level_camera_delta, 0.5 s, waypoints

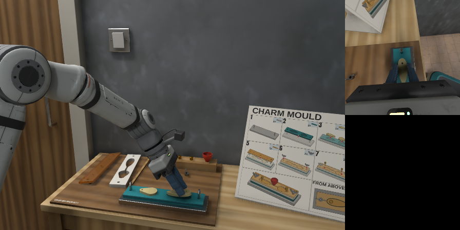R 24 435 734, 52 85 -11, -21 0 -98, 25. Base. Camera 498, 0 28 96, 100 0 0

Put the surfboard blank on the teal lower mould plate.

R497507500502500508492 B500500500
